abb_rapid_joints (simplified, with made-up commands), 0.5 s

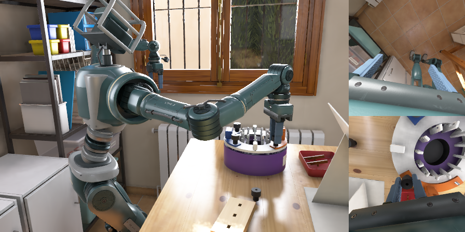R joints 68 77 -48 86 -97 111 -151, 412 -520 122, -1 0 -100, 39 92 -1, 25. L joints -20 124 31 111 122 -85 35, 384 325 186, 0 0 -100, 0 -100 0, 110. Torso joints 392. Base. Camera -310 -1176 465, 46 85 -27, 88 -48 -3
T_ROB_R: MoveAbsJ [68.1,77.4,-48.0,86.0,-96.5,110.8,-151.3], v10, fine, tool0;
T_ROB_R: g_MoveTo 25.2;
T_ROB_L: MoveAbsJ [-20.0,123.9,30.7,111.2,121.9,-84.7,34.6], v10, fine, tool0;
T_ROB_L: g_MoveTo 110.0;
Set_torso [391.8];
Set_base [0.0,0.0,0.0];

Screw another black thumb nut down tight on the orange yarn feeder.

T_ROB_R: MoveAbsJ [68.0,77.3,-47.9,85.8,-96.7,111.0,-89.2], v10, fine, tool0;
T_ROB_R: g_MoveTo 19.1;
T_ROB_L: MoveAbsJ [-19.9,123.9,30.6,111.3,121.9,-84.7,34.7], v10, fine, tool0;
Set_base [-0.1,-0.1,0.0];
